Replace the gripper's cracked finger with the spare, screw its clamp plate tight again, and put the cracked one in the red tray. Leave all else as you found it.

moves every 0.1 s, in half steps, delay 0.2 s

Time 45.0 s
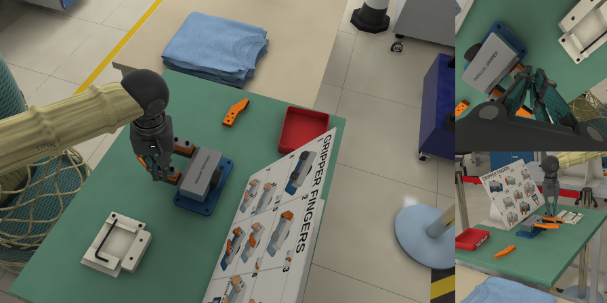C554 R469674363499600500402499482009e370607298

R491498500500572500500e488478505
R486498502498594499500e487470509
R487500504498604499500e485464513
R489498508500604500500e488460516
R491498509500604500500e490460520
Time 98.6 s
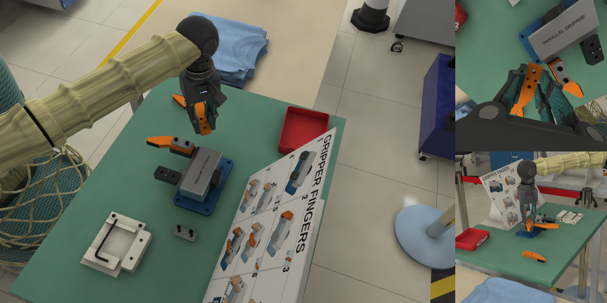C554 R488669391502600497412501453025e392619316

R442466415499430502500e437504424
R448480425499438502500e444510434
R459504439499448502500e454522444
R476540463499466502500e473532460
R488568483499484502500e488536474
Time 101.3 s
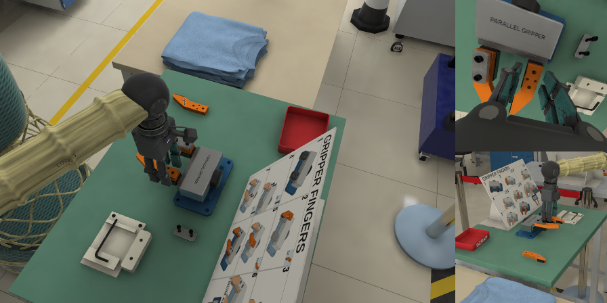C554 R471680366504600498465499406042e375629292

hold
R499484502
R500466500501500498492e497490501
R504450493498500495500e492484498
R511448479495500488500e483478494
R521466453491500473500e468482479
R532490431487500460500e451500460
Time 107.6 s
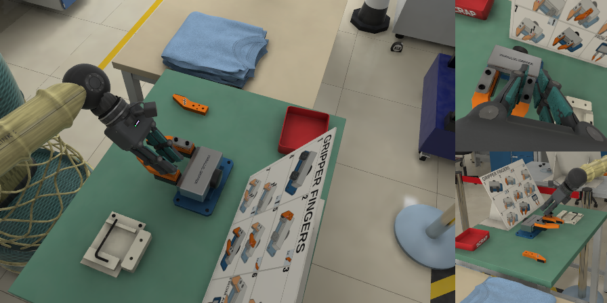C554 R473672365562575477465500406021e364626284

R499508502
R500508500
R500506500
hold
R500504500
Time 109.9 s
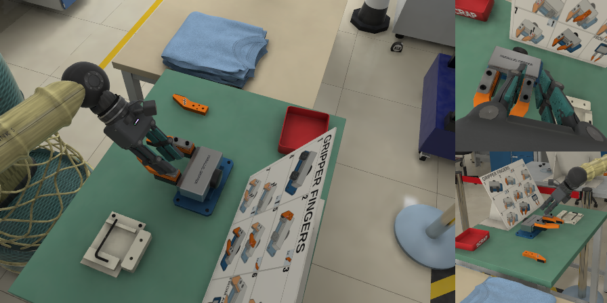C554 R473666365561576478463502407016e364623285

R505500507539546520500e527506518
R504506506540552522500e529510519
R502508505537556525500
R504510506533556528500e533510523
R505508507529558528500e535512524
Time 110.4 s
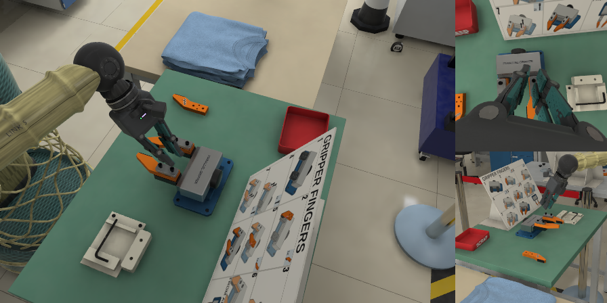C554 R474664366539591485430520432016e370624290

R504508506526558529500e532508525
R502508505520556528500e530504526
R502506505516552526500e528504525
R504504506512540521500
R503502504506526514500
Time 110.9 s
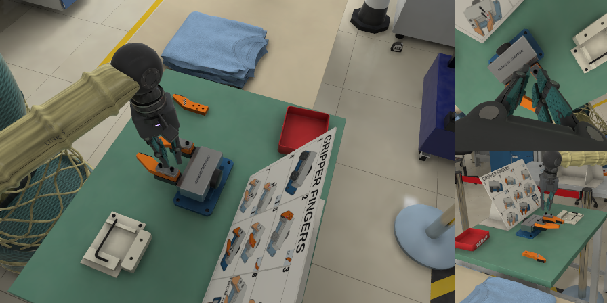C554 R475666367509599496402509482016e378626296

R499502502503514508500
hold
hold
hold
R502510501
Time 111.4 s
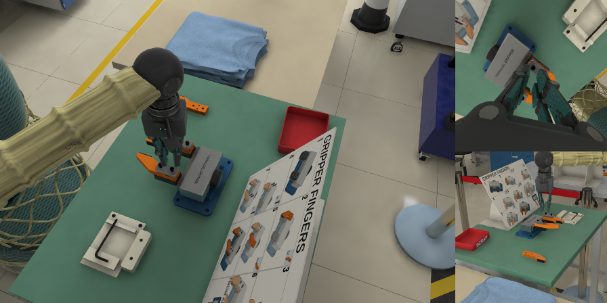C554 R475667368499600500400499500016e380626298

R500522500e501518494
R501530498
R501530498
R500522500
R499514502
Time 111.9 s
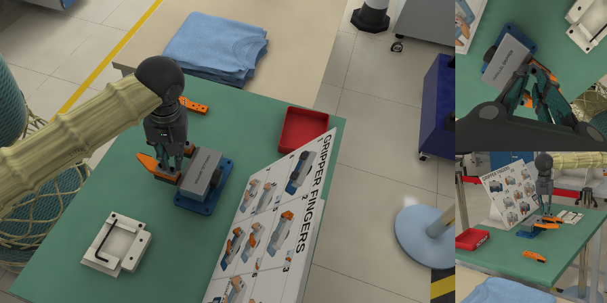C554 R475672368499600500400499500016e381629297

hold
R500502500498502499484
R502500501498514499500
R504500502501534498500e503496504
R511500501501566498500e501496503
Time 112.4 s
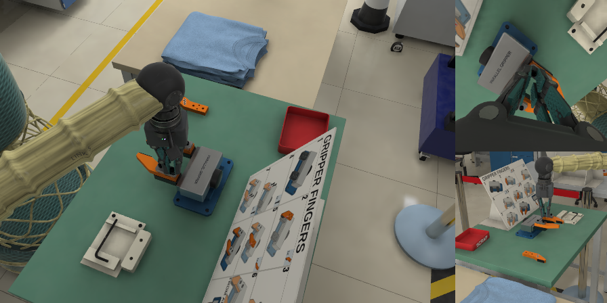C554 R475674368500600499400500504008e380630297

R514500498500594500500e503488508
R515500496498606499500e501484507
R514500494498610499500e499480506
R512500490498610499500e496478504
R510500489498610499500e494478504
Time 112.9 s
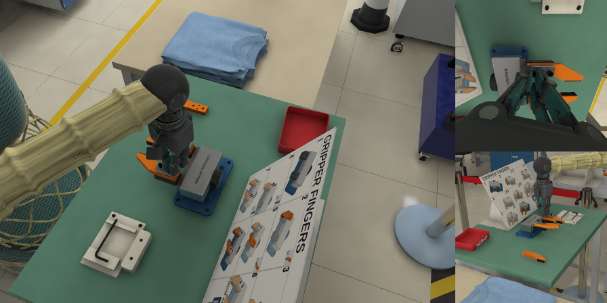C554 R478675366499600500435499576008e381626298

R508500488498608499500e492478503
R504500488496608498500e492476503
R502498487496608498500e488474501
R499500488498608499500e487476498
R496500489498606499500e487478498
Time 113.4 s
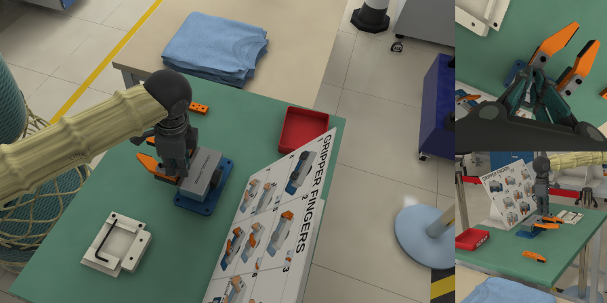C554 R478675363499600500530500595008e378620299

R494500490498606499500e487474500
R493500492498604499500e486472502
R489500495498604499500e486470502
R488500496498604499500e488468505
R489498499497604501500e489468508
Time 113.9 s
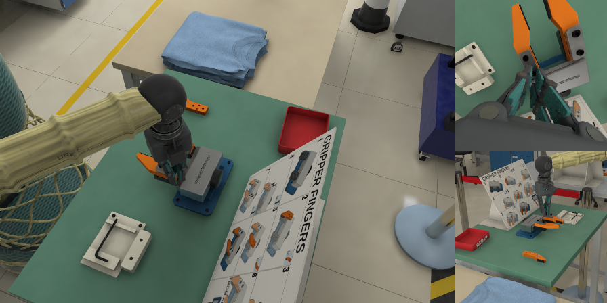C554 R476675361500600501596500529008e374614298

R487500503499606502500e489468508
R488500505500606500500e488466510
R489500508498604499500e488462514
R492500512499580502500e488430538
R494500508499548502500e482388572
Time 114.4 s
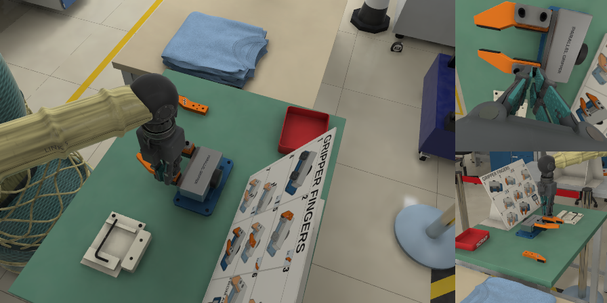C554 R473675362500600500578500437008e371605301

R496500507499528502500e481382587
R496498503498520499500e485406580
R497498501498510499500
hold
hold
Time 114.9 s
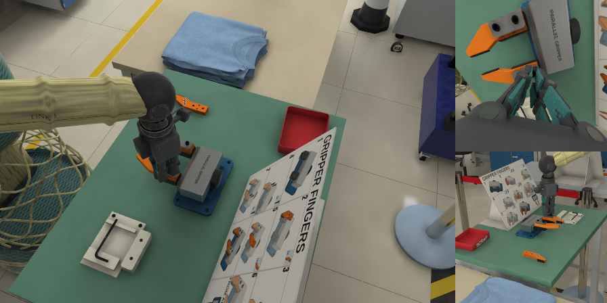C554 R472675363500600500556500417008e367582317

R501498498500482500510e499482520
R502498496500464500508e498470535
R505496494499440502500e502486519
R510496494499420502500e506516487
R511502492500410500500e510536467
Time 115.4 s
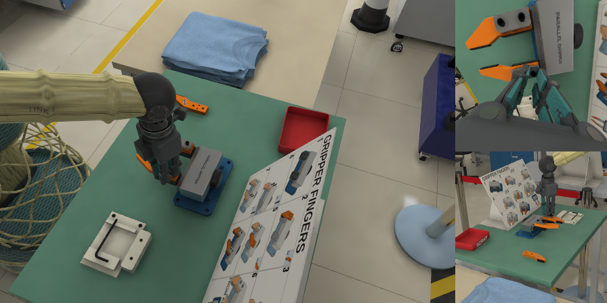C554 R472674362500600500575500434016e367578321

R511502496500402500500e512546462
R513500500500392500500e516548463
R515500501502390501500e518548469
R514502503502390501500e518546473
R512502508500392500500e516544477
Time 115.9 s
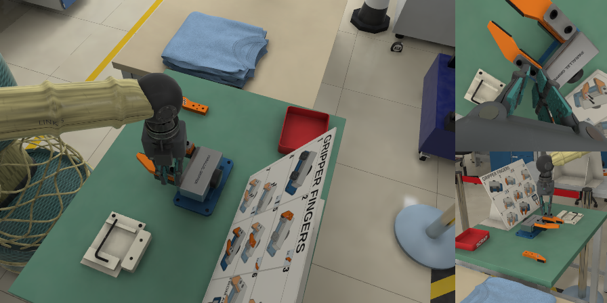C554 R476674361500600500598500522016e370590312

R511500510500392500500e516540481
R510500512500392500500e516538486
R507500513500390500500e515538487
R502500514500390500500e513536487
R500500513500392500500e512534486
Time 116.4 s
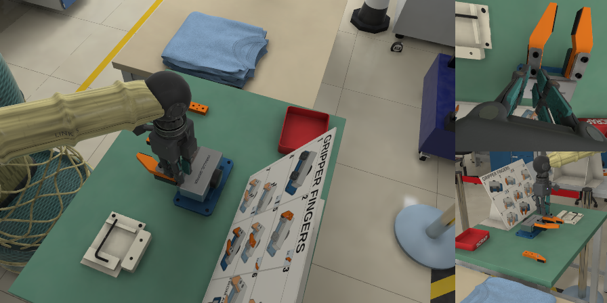C554 R479674363500600500533500594016e375601307

R499500515500390500500e511532487
R496502513502390501500e510530489
R494500513502390501500e506530487
R490500511500392500500e504528487
R488500510500390500500e504528487
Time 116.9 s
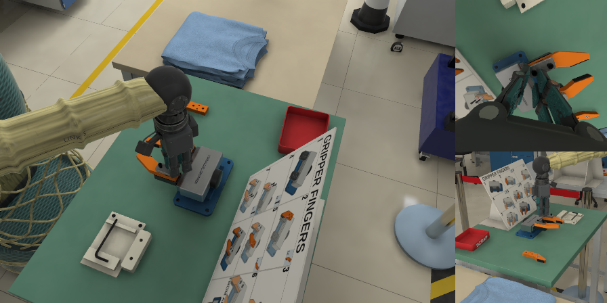C554 R478674366500600500437500578016e377609304

R488500505500392500500e501526485
R486500502500392500500e499526484
R488500501500412500500e498524486
R493500501500442500484e500516491
R497500501500480500500
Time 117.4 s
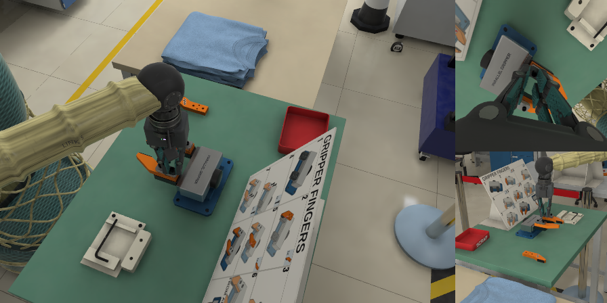C554 R475674368501600500400501492016e377616300

R502500501500516500500
R510498503500556500500e504486511
R513498500500588500500e504480515
R516498499500606500500e503474517
R515498496498612499500e502472519
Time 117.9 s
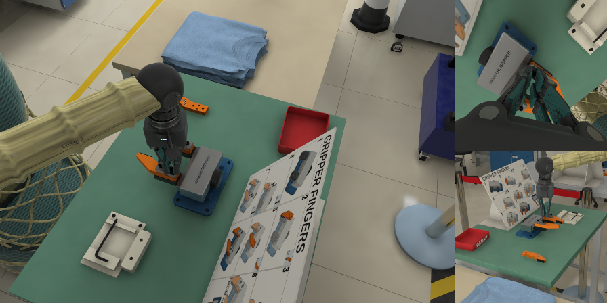C554 R475675367500600500402500518008e377614301

R516498495498612499500e498470517
R513498491498610499500e496470516
R512498490499610497500e495468515
R511498487496612498500e491468513
R506498487496612498500e492464516
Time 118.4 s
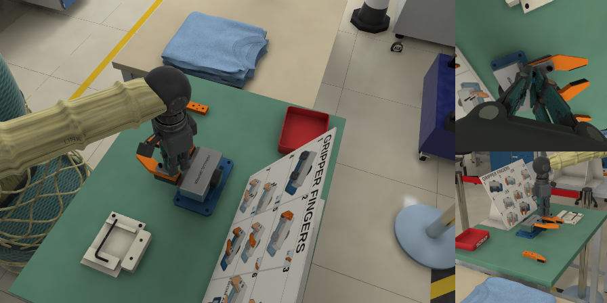C554 R478675365499600501464499593008e376607305

R504498487496612498500e488462514
R503498486498610499500e486462515
R498498486498610499500e485460517
R495496488496612498500e484458519
R494496490496612498500e483456521
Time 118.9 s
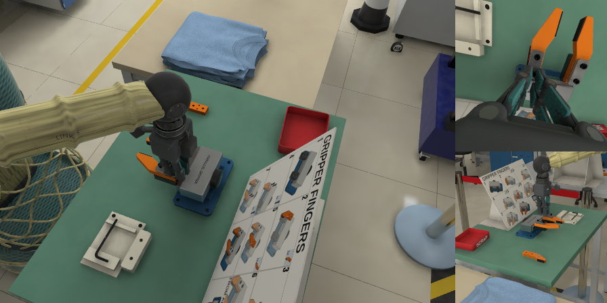C554 R477675362499600501561500579008e373598308

R491496491498612499500e483454525
R489496495498610499500e484452528
R488496496497610501500e486450533
R488496501497612501500e487448540
R487496503498616499500e487448545
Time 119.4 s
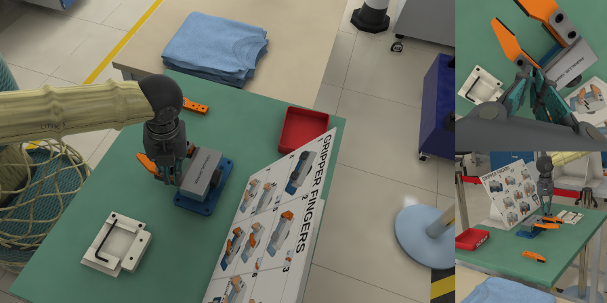C554 R474675361500600501600500490008e369586314

R488496505498612499500
R491496504500584500500e489442566
R496496504499552502510e494442575
R497496501497512501508e497456564
R502496496498474499500e499482529
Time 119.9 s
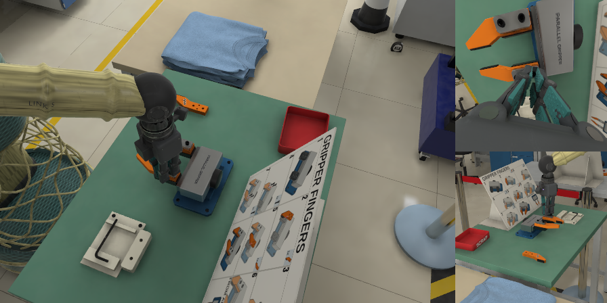C554 R472675363500600501560501420010e367572329

R506498492500432500500
R512500490500402500500e509542446
R513502493500390500500e512552439
R513500497500386500500e514552445
R515500501500386500500e516550454
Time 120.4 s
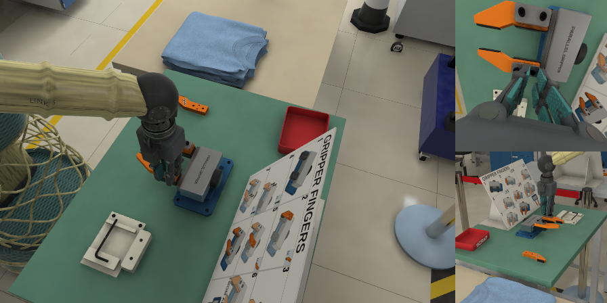C554 R474675361500600500596500473016e368577324

R516500504500386500500e520552461
R515502505501388503500e519550467
R512502508501390503500e518546473
R508500511500390500500e515542474
R506500514500392500500e513540478
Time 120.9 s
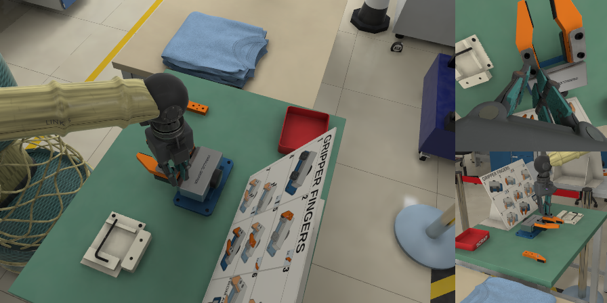C554 R478674362499600500571500571016e372590314

R504500515500390500500e514538480
R502502514500390500500e512536481
R500500513502392501500e509534482
R496500513502392501500e508534484
R493500514500390500500e506532483
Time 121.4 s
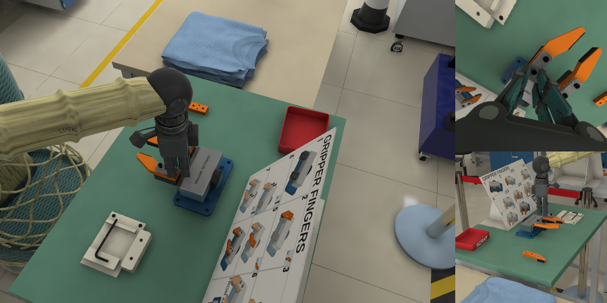C554 R479674365500600500477500597016e375600308

R490500511500392500500e504530482
R489500508500392500500e504530482
R487500507500390500500e501532480
R487500504502390501500e501532480
R488500501502408501500e500526482
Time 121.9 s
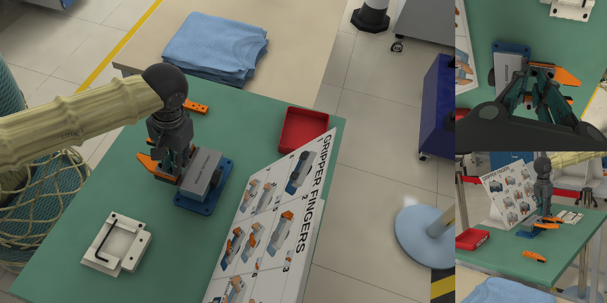C554 R476674368500600500405501531016e376609303

R492500498500434500500e499518488
R496500500500464500500
R499500502500486500500
hold
R499500502
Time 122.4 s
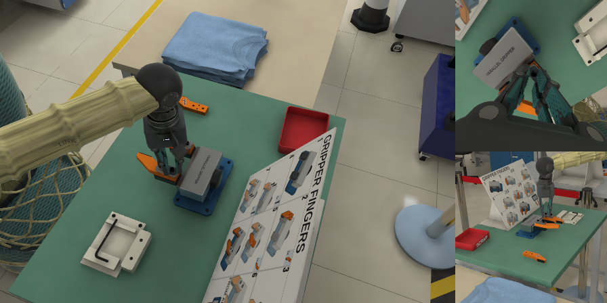C554 R475674367500600500402500479016e376613300

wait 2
R502500501500516500484
R504500502499536502500
R508500502499566502500e504484513
R513498500500594500500e504478515
R514498498499608497500e500472518
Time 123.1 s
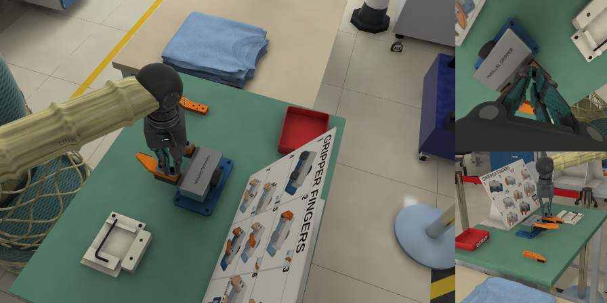C554 R475675368500600500400500497008e376611302

R515498496498610499500e499470520
R514498494498610499500e499470520
R513498491498610499500e495466520
R510498489499610497500e493466519
R508498488497610496500e491464518
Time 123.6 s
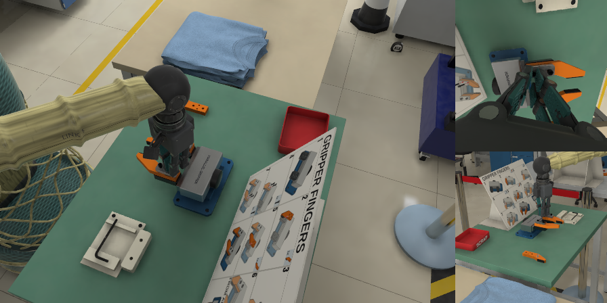C554 R478675366499600500443499582008e376603307

R506498487496608498500e490462520
R503498486498608499500e489460521
R500498487498610499500e487458522
R497498487496612498500e486458524
R495498488496610498500e485456526
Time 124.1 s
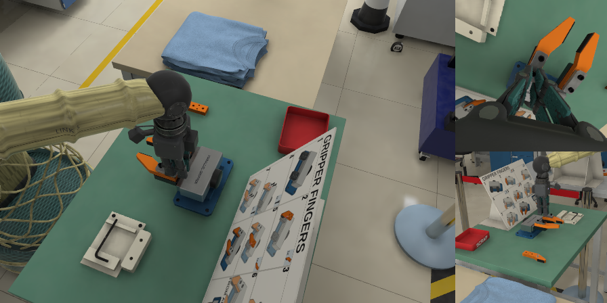C554 R478675363499600501540499592008e373593312

R492498489498612499500e484452532
R491498491498614499500e484448537
R489498495498616499500e484448541
R488498496498616499500e485448548
R488496501497616501500e488446556
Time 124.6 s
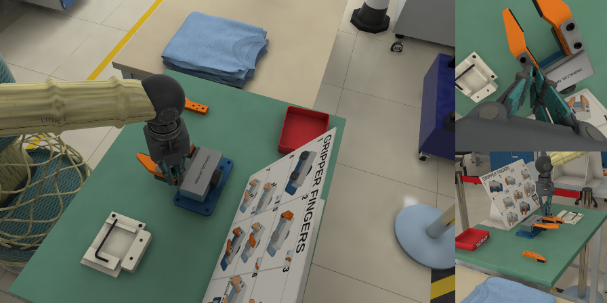C554 R475675361500600501599500512008e369581320

R487496503497616501500e488446564
R491496504497598501500e490446573
R494496504498568499500e494448584
R497496501498532499510e497462565
R500496496497494501508
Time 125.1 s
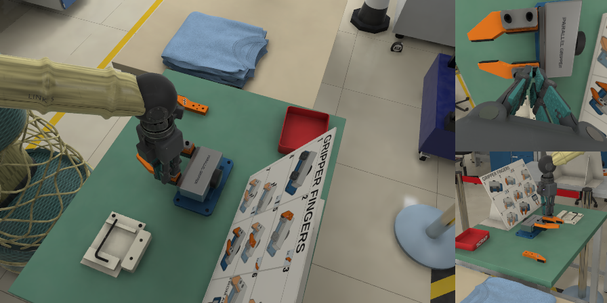C554 R472675362500600501566501425008e366568337

R504498493497452501500
R509500491500410500500e506536443
R513500493502388501500e510550427
R514502494502384501500e512554432
R513502500500384500500e515552443
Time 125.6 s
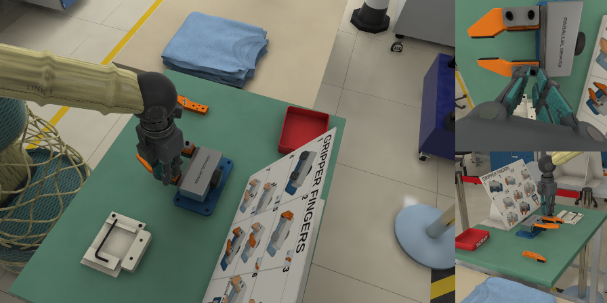C554 R473674361500600500589500455016e367572330

R513500504500386500500e516552450
R515500505500386500500e517550457
R513502506500386500500e518548464
R510500512500386500500e516546468
R508500515502386501500e516546472
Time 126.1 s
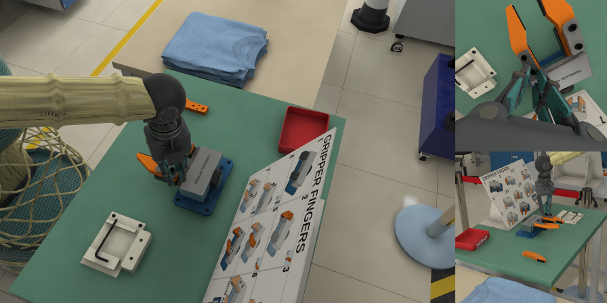C554 R477675361500600500582500557016e371586317

R506500514502386501500e515544474
R502502514500386500500e514540476
R499500515500386500500e511538479
R495500515500388500500e510536480
R493500514500390500500e508534479
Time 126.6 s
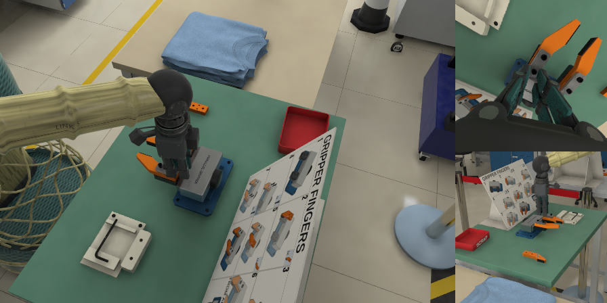C554 R479675365500600500489500599016e375597310

R492500512500392500500e505532480
R491500509502392501500e504532479
R487500507502390501500e502532479
R485500504500390500500e499530479
R486502502500404500500e500528482
